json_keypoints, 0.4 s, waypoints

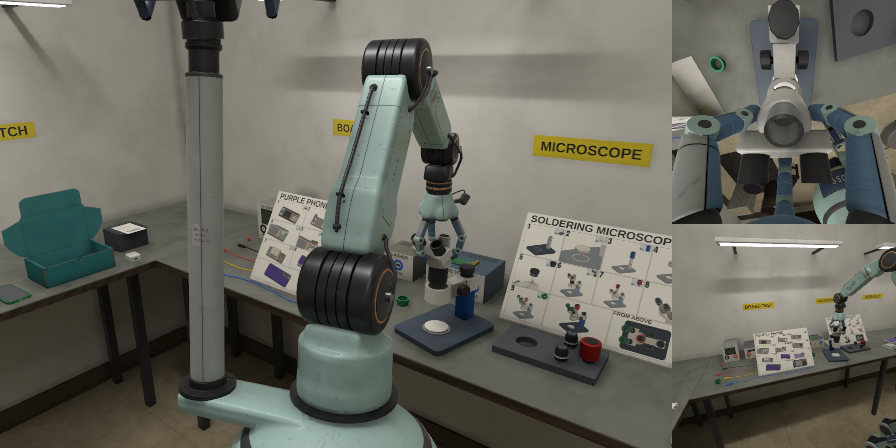R 495 -59 231, 2 -1 -100, -92 -40 -2, 61, tips 0 -37 146, 32 18 146, -35 22 146. Base. Camera -697 -218 686, 90 31 -31, 33 -95 -1
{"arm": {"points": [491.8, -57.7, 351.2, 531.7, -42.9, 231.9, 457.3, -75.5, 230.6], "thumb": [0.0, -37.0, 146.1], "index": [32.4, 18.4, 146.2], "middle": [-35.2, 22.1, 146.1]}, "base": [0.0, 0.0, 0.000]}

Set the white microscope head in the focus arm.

{"arm": {"points": [487.3, -52.2, 325.3, 523.8, -44.0, 206.6, 463.0, -70.2, 204.6], "thumb": [1.0, -15.0, 139.1], "index": [6.6, 0.3, 135.1], "middle": [-17.2, 10.1, 141.0]}, "base": [0.0, 0.1, 0.000]}
